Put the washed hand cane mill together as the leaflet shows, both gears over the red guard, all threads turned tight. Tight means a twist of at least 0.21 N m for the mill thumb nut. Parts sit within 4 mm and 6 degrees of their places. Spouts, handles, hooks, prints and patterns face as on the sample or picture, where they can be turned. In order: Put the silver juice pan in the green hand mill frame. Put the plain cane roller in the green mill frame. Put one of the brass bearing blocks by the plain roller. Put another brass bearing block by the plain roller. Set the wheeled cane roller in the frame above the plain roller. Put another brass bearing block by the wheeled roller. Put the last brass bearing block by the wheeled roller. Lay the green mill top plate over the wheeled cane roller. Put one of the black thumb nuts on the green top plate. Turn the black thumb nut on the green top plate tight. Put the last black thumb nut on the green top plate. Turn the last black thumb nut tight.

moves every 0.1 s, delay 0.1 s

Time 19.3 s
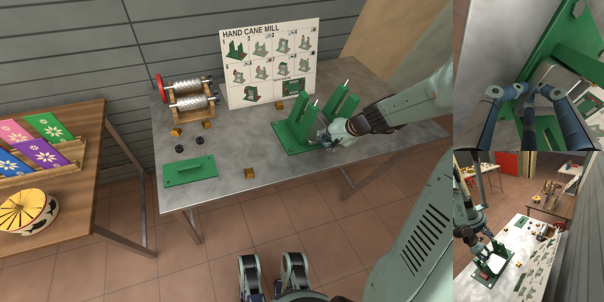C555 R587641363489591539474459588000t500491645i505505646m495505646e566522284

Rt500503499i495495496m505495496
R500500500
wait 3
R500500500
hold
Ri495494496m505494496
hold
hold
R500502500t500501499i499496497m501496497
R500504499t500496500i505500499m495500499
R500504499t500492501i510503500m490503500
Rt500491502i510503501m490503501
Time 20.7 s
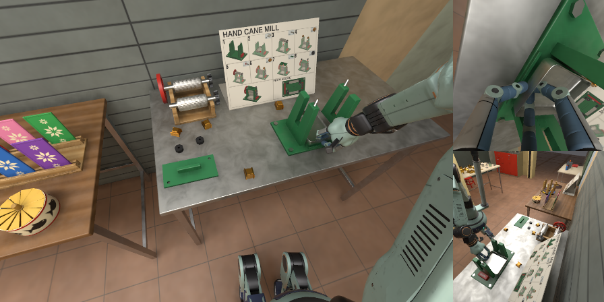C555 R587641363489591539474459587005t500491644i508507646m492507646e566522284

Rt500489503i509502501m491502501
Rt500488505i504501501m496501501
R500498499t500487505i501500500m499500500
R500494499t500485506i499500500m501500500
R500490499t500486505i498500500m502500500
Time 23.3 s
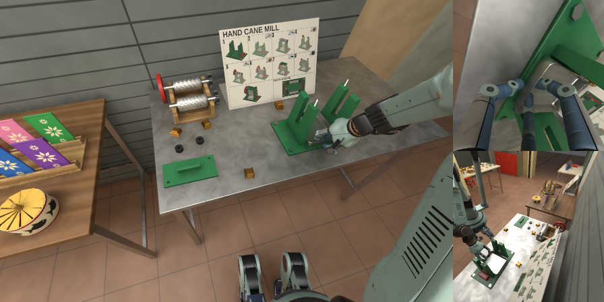C555 R588640362489591539474459588020t500482647i516510647m484510647e565521283

R500494502
R499491501
R499489500
R500492500
hold
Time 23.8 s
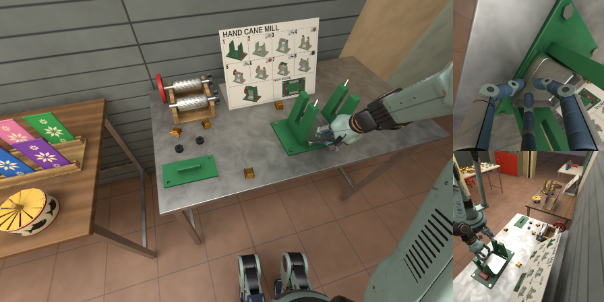C555 R588636362489591539474459588020t500482647i516510647m484510647e564520281

hold
hold
R501490498
R501478495
R502468491
R503461489
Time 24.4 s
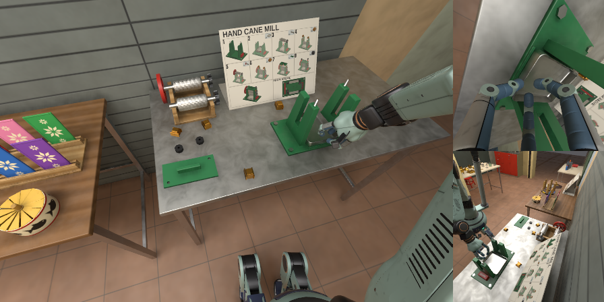C555 R588629361489591539474459587020t500482647i516510647m484510647e562516275

R503457488
R503456488
R503459489
R503464491
R502473493
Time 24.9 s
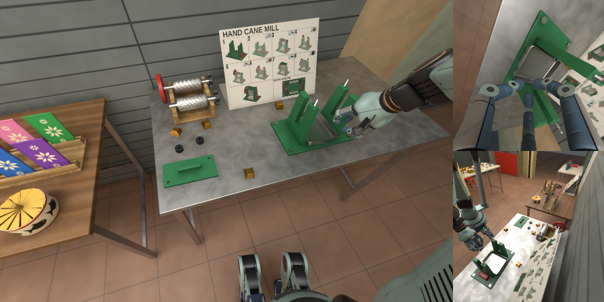C555 R590607355489591539474459587020t500482647i516510647m484510647e557510262

R502480495499500500500
R501489497
hold
hold
hold
hold
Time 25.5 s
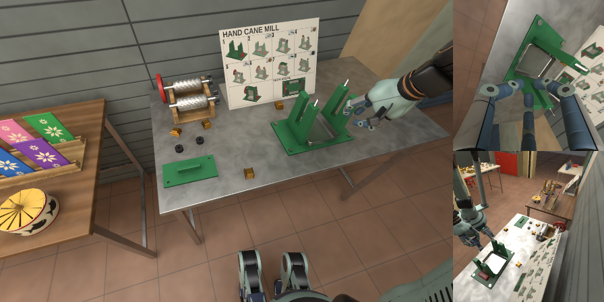C555 R590599353489592539474460588020t500482647i516510647m484510647e555509259

B504502498
B515506494
B530512489
B541516485
B545518483
B540516484
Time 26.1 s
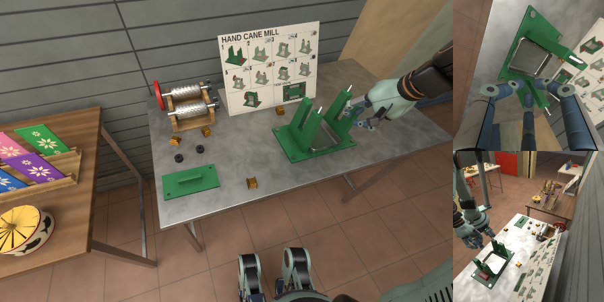C555 R590599353489592539474460588020t500482647i516510647m484510647e554509262

B527511489
B512505495
hold
hold
hold
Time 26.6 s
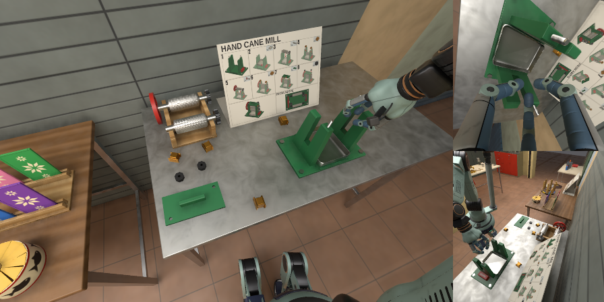C555 R590599353489592539474460588020t500482647i516510647m484510647e555509260

hold
hold
hold
R495489502500499499500t500488500i510505500m490505500
R488479504500496498500t500476500i520511500m480511500
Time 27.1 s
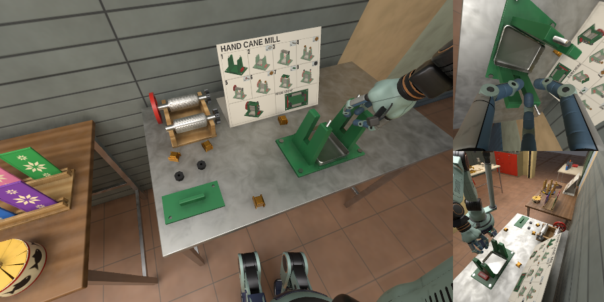C555 R590599353489592538474460588021t500482647i516510647m484510647e555509259

R475478509501489495500t500473500i524514500m476514500
R463484515502482492500i517510500m483510500
R459492516503476489500
R459498516503472487500
R461502515503471486500
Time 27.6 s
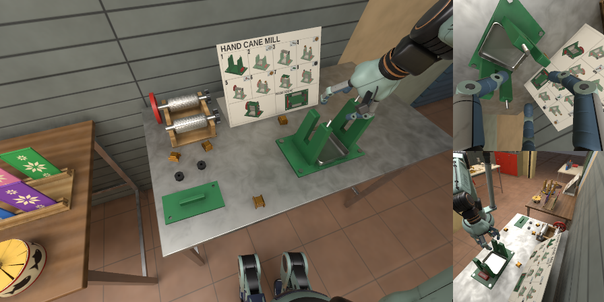C555 R573591359491592538443464573078t500453647i540523647m459523647e552508256

R461505515502471486500
R461506515502471486500
R462506515502470486500
R462506514502470487500
R461507513502471487500
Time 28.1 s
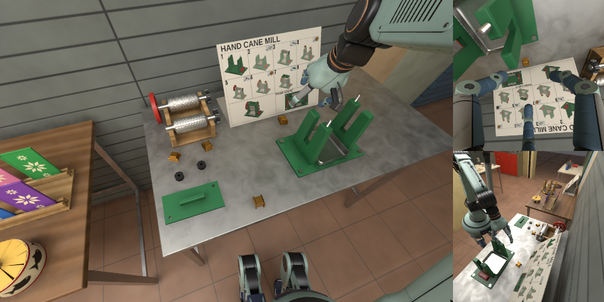C555 R552593367494592538406483528079t500453647i541524647m459524647e551509261

R461507511502471487500
R461506510501471487500
R460507509501471487500
R460507508501470486500
R460507505501471487500
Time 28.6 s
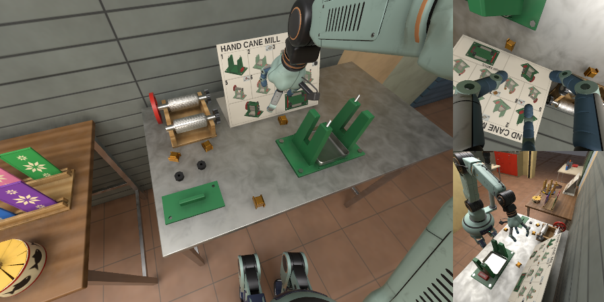C555 R530597373497593537404508473079t500453647i541524647m459524647e547512268

R459507504500470487500
R459507502500470487500
R460507501500471487500
R459507499500471487500
R460508497500471487500
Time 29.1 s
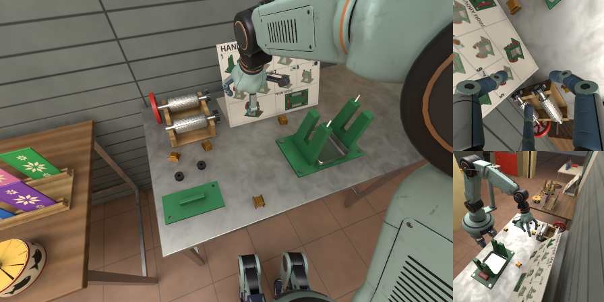C555 R508601374500593537439529427079t500453647i541524647m459524647e539516275

R459507496500470487500
R460508495499470487500
R460509494499470486500
R460510494499471487500
R457514494498472488500
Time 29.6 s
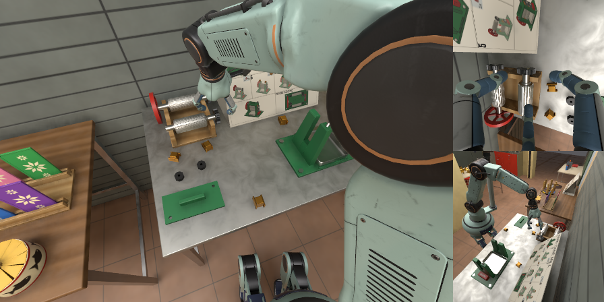C555 R486605371504593537497537407079t500453647i541524647m459524647e529521280

R457518494498476490500
R463523495499483493500
R474524496500491496500
R487521498
R495517499500499500500
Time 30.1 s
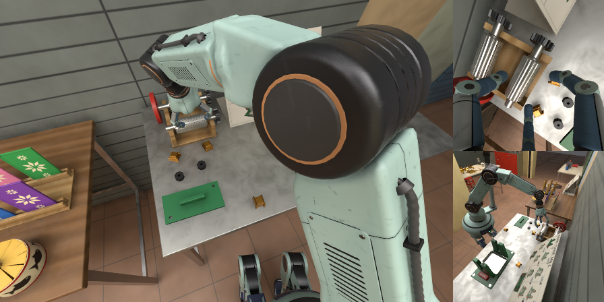C555 R467616368506593536532532411079t500453647i541524647m459524647e519529285

R499510500
R500504500
hold
hold
R501510504
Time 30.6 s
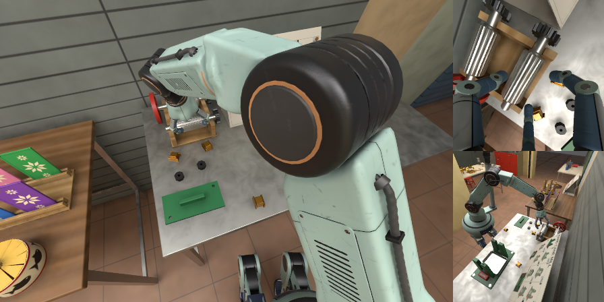C555 R467620368506593536533532411079t500453647i541524647m459524647e518529286

R502520508
R502524510
R501524509
R501520507
R501516506
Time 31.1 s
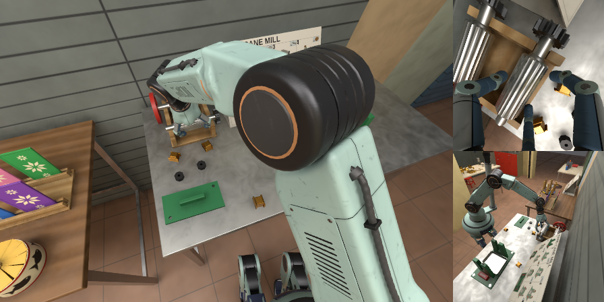C555 R467631372506593536533532411079t500453647i541524647m459524647e516535291

R501508504
hold
R500500500
Rt500506500i495496500m505497500
Rt500512500i490493500m510494500
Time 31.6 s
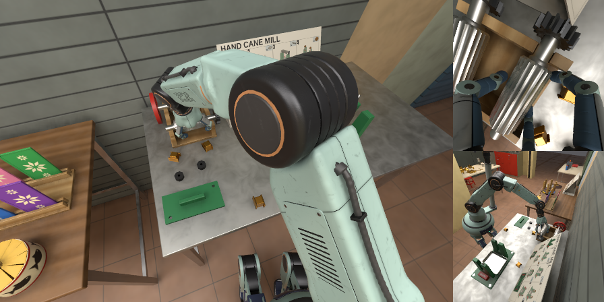C555 R468634374506593536533532411077t500454647i540524647m460523647e515536292

Rt500513500i490493500m510494500
Rt500500499i489493500m511494500
Ri489492499m510494499
Rt500515496i487490495m512493495
Rt500530491i477484488m522487489
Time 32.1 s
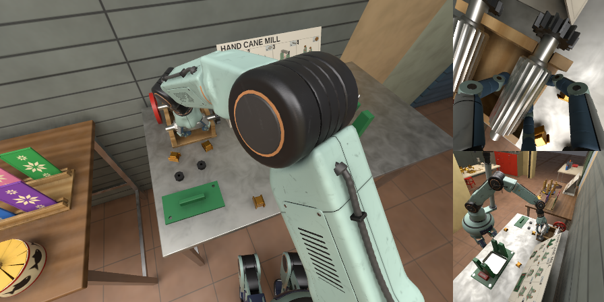C555 R468634373506593536533532411053t500458647i527518647m475516646e515536292

Rt500538486i470479481m528481482
Ri476478483m523479484
Rt500534486i485477488m516477487
Rt500532487i491477491m512477489
Ri492476491m511476489
hold
R500494499i493475491m510475489
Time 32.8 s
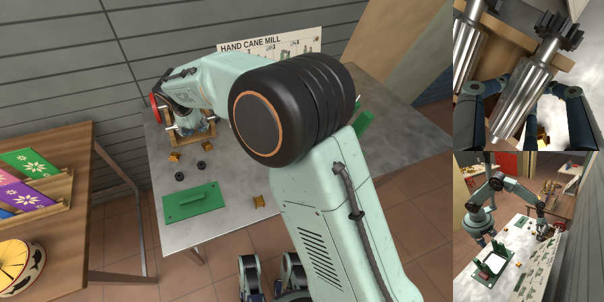C555 R468635374506593536533532411039t500462646i514518642m485517643e515537292

R501483499
R504471498501501501500t500533486i495475491m509475489
R514466497501507501500
R523465495500512500500i496474492m508474489
R524472495500516500500i497474492m507473489
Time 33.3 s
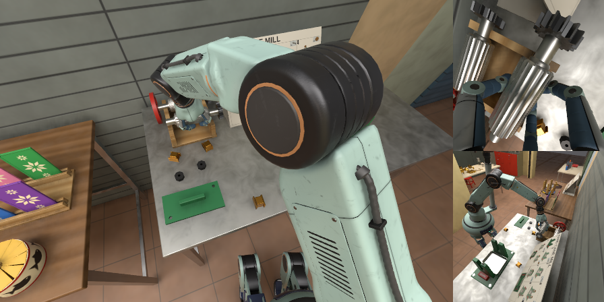C555 R473623373509593535524532408039t500462646i515518643m485517643e519531288

R520481496501518500500
R517487497501519500500t500532487i482480486m519482485
R514489498501520500500
R513490498501519500500
R512491498501519500500
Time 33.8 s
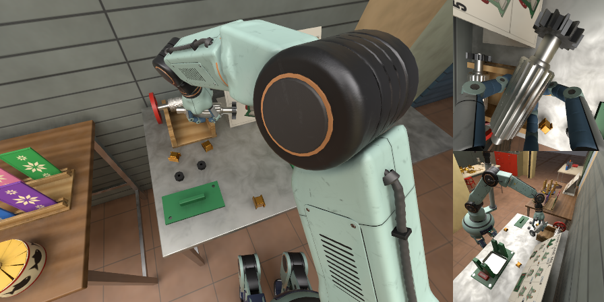C555 R483617371520593531491534406037t500464646i511520642m487518642e521529287

R511491498501519500500
R511491498500519500500
R511491498500519500500
R511492498501519500500
R510492498501519500500
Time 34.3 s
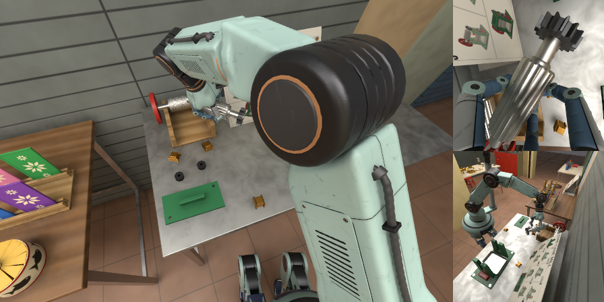C555 R489614371530593523458534416037t500465646i510520641m488518642e521531289

R510492498500519499500
R510492499500519499500
R511492499500519500500
R511492498501519500500
R511492498501519499500
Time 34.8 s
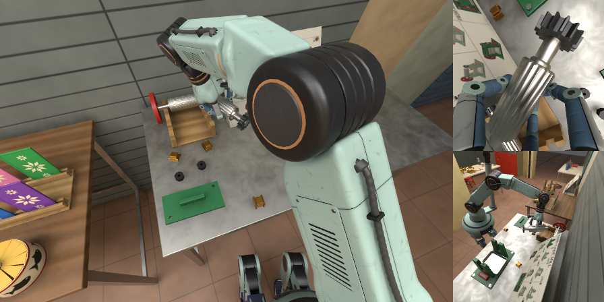C555 R496612370537592511431535437037t500465646i510520641m488518642e520535292

R511492498500519499500
R511492499500518500500
R511492499501519500500
R511491499501519499500
R511492499500518499500i488478488m515480487
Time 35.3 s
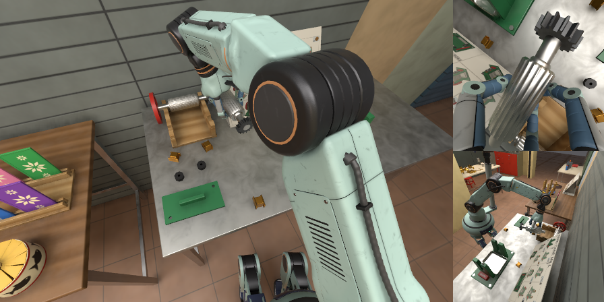C555 R502609369539592497413536465037t500465646i510520641m488518642e521538296

R511492499500519500500
R511492498500519500500
R512492498500519499500
R511492499500518499500
R512492500500519499500
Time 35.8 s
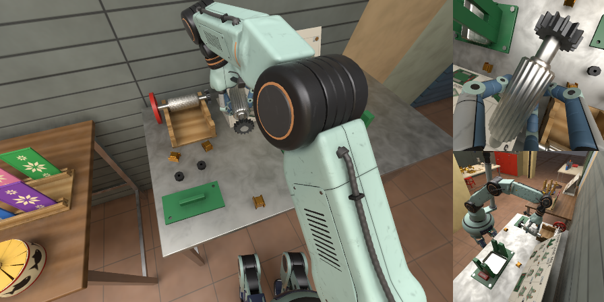C555 R508606368537592483407537498036t500465646i510520641m488518642e523542300

R512492499500519500500
R512492498500519500500
R511492498500519499500
R512492499500519499500
R512493499500518499500
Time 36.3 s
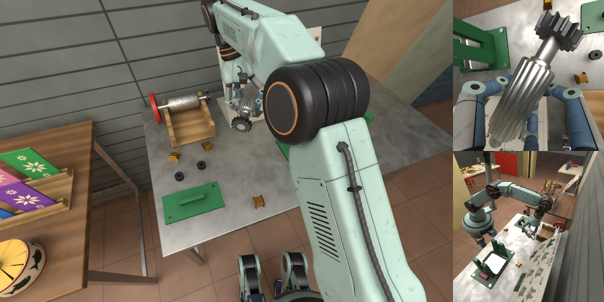C555 R514604367529591471413538531036t500465646i510520641m488518642e528544304

R512492499500518500500
R512492498499519500500
R512492498499519499500
R513492499500519499500
R512492499500518500500
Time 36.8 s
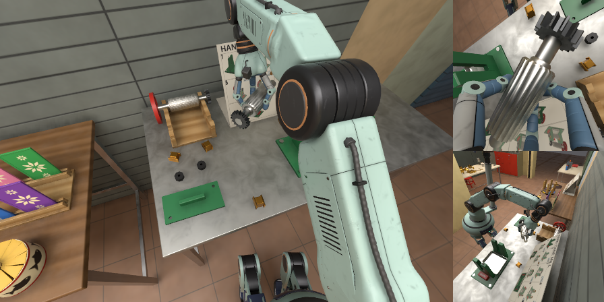C555 R521601367518591462430539560036t500465646i510520641m488518642e533545306

R513492498500519500500
R512492498499519499500
R512491498499519499500
R512492499500518500500
R512492498500518500500
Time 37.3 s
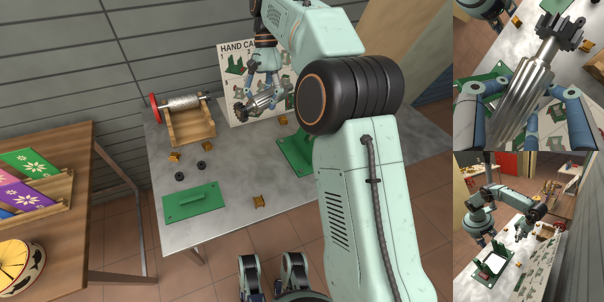C555 R527599366503591458455539580036t500465646i510520641m488518642e540544306

R513493498499519500500
R513492498499519500500
R512492498500519500500
R512492498500518500500
R513492498499518500500i488477488m514479487
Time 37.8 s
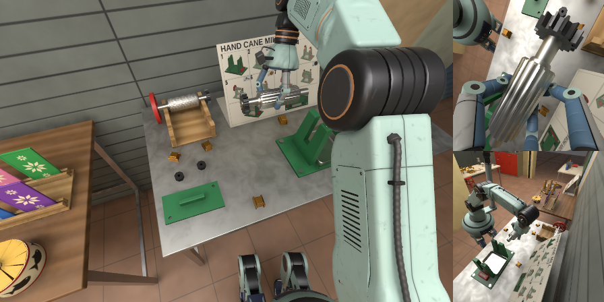C555 R533596365488590458487540591036t500465646i510520641m488518642e547539304

R513492498499519500500
R513492498500519499500
R512491498500518499500
R512492498499518500500
R513492498499519501500
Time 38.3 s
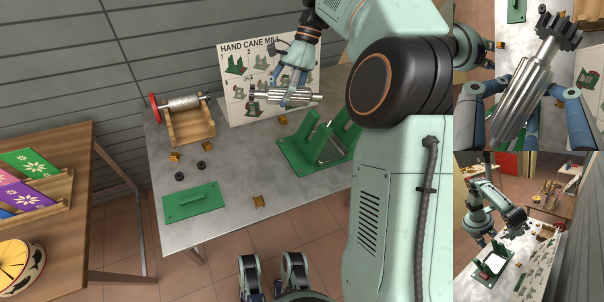C555 R540594364474590464520541589036t500465646i510520641m488518642e553534300

R513492497500519500500
R512491497500518500500
R512492497500518500500
R513493498499519500500
R512492498499517500500
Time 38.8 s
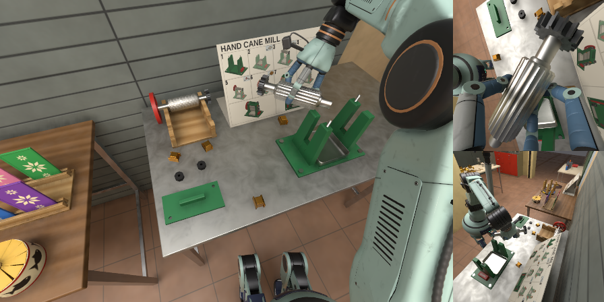C555 R546591363463589475550542576036t500465646i510520641m488518642e557528293

R507493498500511500500
hold
R500497500
hold
R502496499500501500500
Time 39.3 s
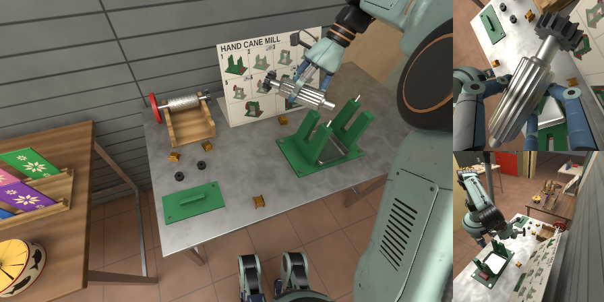C555 R548591363461589479557542570036t500465646i510520641m488518642e558526291

R506494498500508500500
R510493497500515501500i489476488
R513492497500518501500
R513492497499519500500
R512491497499519500500
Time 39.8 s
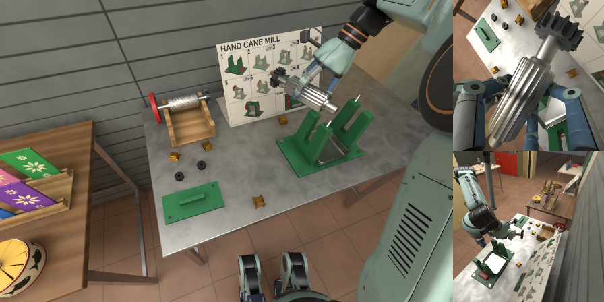C555 R552589363456589489573543553036t500465646i510520641m488518642e559522285

R512492497500519501500
R513492497500519501500
R512492497500519500500
R512492497500519500500
R512491496500519500500
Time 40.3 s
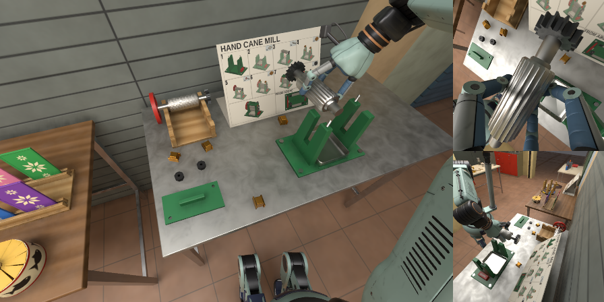C555 R559586362454589506587544524036t500465646i510520641m488518642e560517276

R512492496500519501500
R511492496500519501500
R512492497500519500500
R512492497500518500500
R512493496500518501500
